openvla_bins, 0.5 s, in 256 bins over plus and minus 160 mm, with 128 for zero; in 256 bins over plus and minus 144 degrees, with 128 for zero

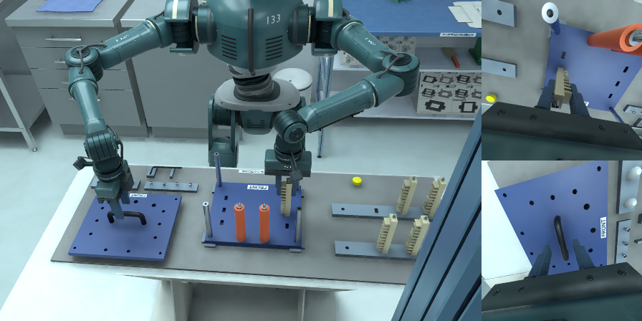R -308 122 1084, 4 74 67, 9 -67 74, 42. L 119 77 1082, 4 74 67, -99 -5 11, 28. Base. Camera 901, -4 -74 -67

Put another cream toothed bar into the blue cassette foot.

128 128 128 128 128 128 98 128 124 124 128 128 128 101 128 128 128
